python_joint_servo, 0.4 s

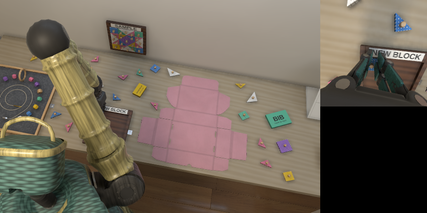R joints 141 -11 -5 131 48 -15 -4, 546 -214 835, 0 0 -100, -64 -77 0, 16. Torso joints 605. Base. Camera -234 -212 2251, 44 -18 -88, -33 -94 3
arm.servo_j([2.452, -0.183, -0.082, 2.283, 0.844, -0.256, -0.077])
arm.gripper.move(0.016)
torso.move(0.605)
base.move(0.000, 0.000, 0.000)

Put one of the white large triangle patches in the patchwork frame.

arm.servo_j([2.513, -0.240, -0.140, 2.226, 0.760, -0.404, -0.044])
arm.gripper.move(0.020)
